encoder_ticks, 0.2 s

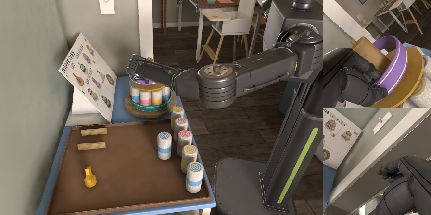R joints 138 71 -111 130 -108 72 -118, 476 -250 1174, 26 0 -97, 97 0 26, 81, tips 13 -10 103, 18 89 104, 3 89 105, -11 90 102, -24 88 86. L joints 81 44 -90 77 136 -50 -69, 586 118 964, 8 -32 -95, -17 93 -33, 0, tips 13 -32 104, 20 -44 106, 4 -42 105, -8 -36 47, -18 -35 43. Torso joints 715. Base. Camera 331 942 1447, 19 -79 -59, -97 -23 0
3619,2855,781,3525,823,2866,706,81,13,-10,103,18,89,104,3,89,105,-11,90,102,-24,88,86,2975,2547,1026,2925,3594,1484,1263,0,13,-32,104,20,-44,106,4,-42,105,-8,-36,47,-18,-35,43,715,0,0,2048

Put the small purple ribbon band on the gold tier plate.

3619,2855,781,3525,823,2866,706,81,13,-10,103,18,89,104,3,89,105,-11,90,102,-24,88,86,2974,2547,1026,2925,3594,1484,1263,0,14,-45,99,19,-37,103,5,-37,102,-8,-36,47,-18,-34,43,715,0,0,2048
